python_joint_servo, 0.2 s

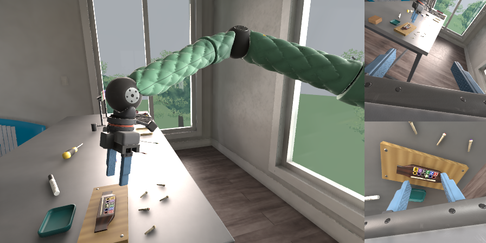R joints -52 133 35 87 119 -57 -3, 889 -453 100, 18 8 -98, -42 91 0, 60. L joints 39 33 -15 119 -80 71 -19, 698 116 232, 13 -96 -23, -98 -17 14, 110. Torso joints 560. Camera 883 17 340, -35 -91 -22, -93 36 -2
right.servo_j([-0.900, 2.327, 0.613, 1.523, 2.069, -0.994, -0.044])
right.gripper.move(0.060)
left.servo_j([0.677, 0.573, -0.259, 2.074, -1.395, 1.236, -0.326])
left.gripper.move(0.110)
torso.move(0.560)

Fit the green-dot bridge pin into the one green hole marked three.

right.servo_j([-0.837, 2.251, 0.610, 1.597, 2.027, -0.922, -0.025])
left.servo_j([0.678, 0.573, -0.260, 2.071, -1.395, 1.237, -0.327])
